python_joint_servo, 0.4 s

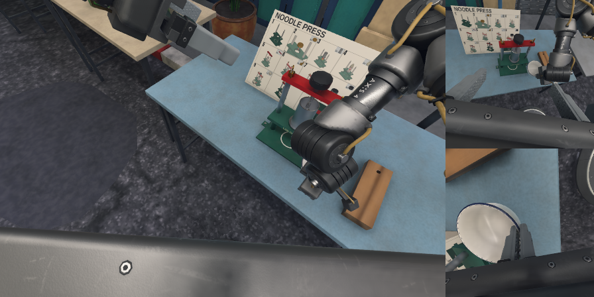R joints 97 10 -138 140 -74 -35 167, 370 -249 95, 28 -21 -94, -74 57 -35, 4. L joints 121 36 -70 138 -62 5 -30, 402 41 512, 38 -67 -64, -86 -50 1, 110. Torso joints 709. Base. Camera 118 4 669, 52 3 -85, 6 -100 0
right.servo_j([1.692, 0.170, -2.403, 2.441, -1.288, -0.617, 2.912])
right.gripper.move(0.004)
left.servo_j([2.116, 0.623, -1.220, 2.403, -1.091, 0.086, -0.518])
left.gripper.move(0.110)
torso.move(0.709)
base.move(0.000, 0.000, 0.000)

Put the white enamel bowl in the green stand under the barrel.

right.servo_j([1.658, -0.070, -2.337, 2.256, -1.245, -0.499, 2.890])
right.gripper.move(0.000)
left.servo_j([2.111, 0.621, -1.223, 2.407, -1.090, 0.078, -0.518])
torso.move(0.712)
